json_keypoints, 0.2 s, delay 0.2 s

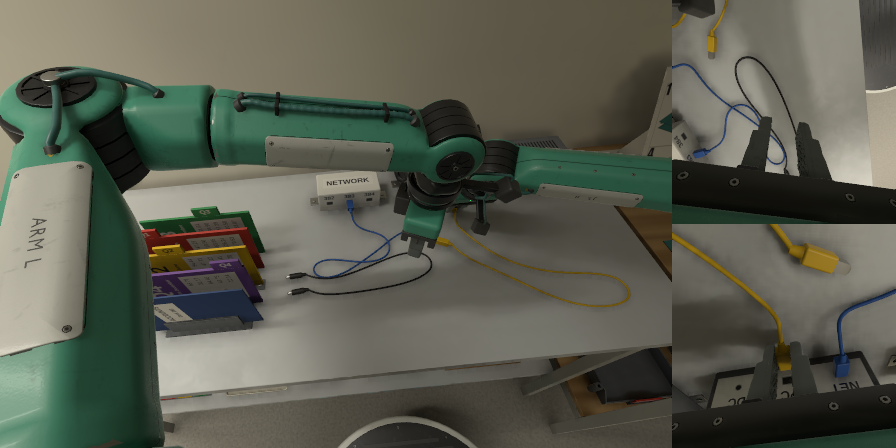R 644 -150 37, 34 1 -94, -1 100 0, 14. L 466 -2 182, 0 0 -100, -90 43 0, 26. Base. Camera 178 134 643, 59 -1 -80, -8 -100 -5
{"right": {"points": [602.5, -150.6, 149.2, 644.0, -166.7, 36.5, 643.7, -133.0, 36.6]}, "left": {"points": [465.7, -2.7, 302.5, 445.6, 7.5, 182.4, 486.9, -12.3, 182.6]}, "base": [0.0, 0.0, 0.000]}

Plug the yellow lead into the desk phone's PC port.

{"right": {"points": [619.2, -153.0, 147.2, 660.4, -162.6, 34.4, 660.3, -142.6, 34.5]}, "left": {"points": [465.8, -2.4, 302.5, 445.7, 7.6, 182.4, 487.0, -12.3, 182.6]}, "base": [-0.1, 0.0, 0.000]}
